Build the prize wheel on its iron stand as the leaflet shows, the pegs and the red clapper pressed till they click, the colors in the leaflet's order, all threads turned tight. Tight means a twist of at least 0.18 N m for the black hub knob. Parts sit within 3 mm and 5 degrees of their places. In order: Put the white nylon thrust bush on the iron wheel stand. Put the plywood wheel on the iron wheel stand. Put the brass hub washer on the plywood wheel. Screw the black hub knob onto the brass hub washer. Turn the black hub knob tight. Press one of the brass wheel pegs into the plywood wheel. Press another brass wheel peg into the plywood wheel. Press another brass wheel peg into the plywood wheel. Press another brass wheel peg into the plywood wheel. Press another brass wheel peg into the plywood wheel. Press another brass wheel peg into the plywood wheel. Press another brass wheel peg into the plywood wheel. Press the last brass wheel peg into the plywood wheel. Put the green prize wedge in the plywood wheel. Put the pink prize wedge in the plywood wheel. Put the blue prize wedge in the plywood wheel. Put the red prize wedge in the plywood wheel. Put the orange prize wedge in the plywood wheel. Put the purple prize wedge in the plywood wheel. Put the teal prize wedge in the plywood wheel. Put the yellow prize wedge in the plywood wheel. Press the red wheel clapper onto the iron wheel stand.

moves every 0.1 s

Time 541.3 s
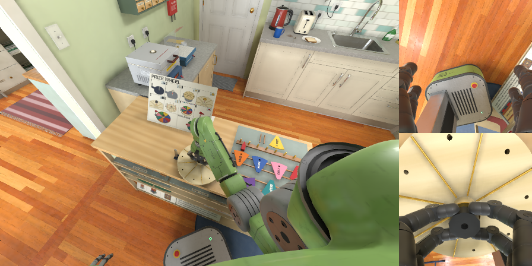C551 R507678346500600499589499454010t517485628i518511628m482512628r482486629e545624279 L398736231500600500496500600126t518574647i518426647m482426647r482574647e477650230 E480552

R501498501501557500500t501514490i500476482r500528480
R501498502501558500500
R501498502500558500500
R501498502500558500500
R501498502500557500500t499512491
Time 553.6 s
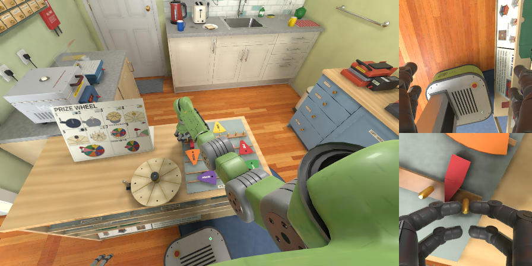C551 R486688387500600500415500448006t518489631i518511631m482511630r482489630e525616320 L398736230500600500496500600126t518574647i518426647m482426647r482574647e477650230 E480552

Rt500498500i500501500m500495500r500505500
Rm500495500r500505500
Rt500500499i500498499m500499500r500501500
Rt500506497i500491496m500494496r500506496
Rt500510494i500485491m500488491r500512491
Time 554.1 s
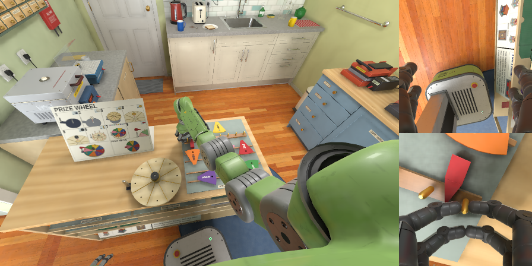C552 R486688387500600500415500448005t518489630i518510630m482506631r482493631e525616320 L398736230500600500496500600126t518574647i518426647m482426647r482574647e477650230 E480552

Rt500512493i500482489m500485489r500515489
hold
Ri500482489m500485490r500515490
hold
hold
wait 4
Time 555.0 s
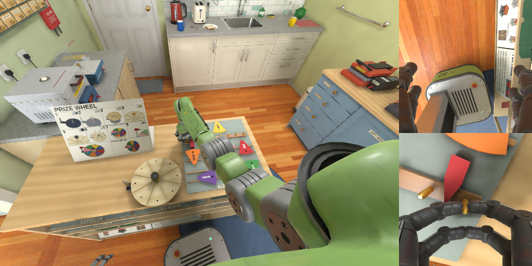C551 R486688387500600500415500448003t518491630i518510630m482505629r482494629e525616320 L399736230500600500496500600126t518574647i518426647m482426647r482574647e477650230 E480552

R502500499
hold
hold
hold
R501489500
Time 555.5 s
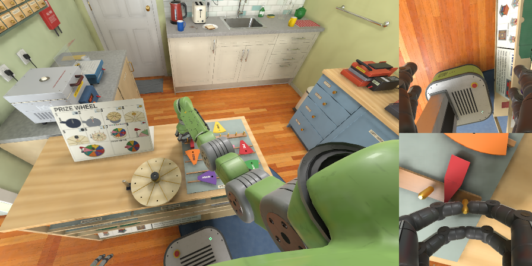C552 R486687386500600500415500448003t518491630i518510631m482505629r482494629e525617319 L399736230500600500496500600126t518574647i518426647m482426647r482574647e477650230 E480552

R501475498
R496461493500502500500
R491456485499505500500
R481460474499512500500
R473470463499519500500
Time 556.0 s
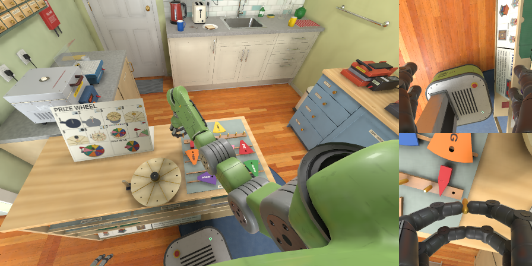C552 R481669381499600501411500455003t518491630i518509631m482505629r482494629e524614315 L398736230500600500496500600126t518574647i518426647m482426647r482574647e477650230 E480552

R467482457499524500500
R465491455499527500500
R465497453498528500500
R465500453499529500500
R465501453499528500500
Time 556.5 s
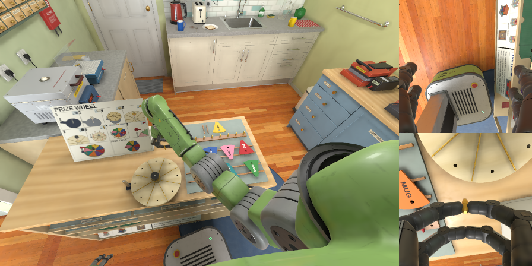C551 R461664356500600501400500507003t518491630i518509631m482505629r482494629e518618303 L399736230500600500496500600126t518574647i518426647m482426647r482574647e477650230 E480552

R466502453499528500500
R466500454499528501500
R466501453499528501500
R466502454500526501500
R467505455500523501500
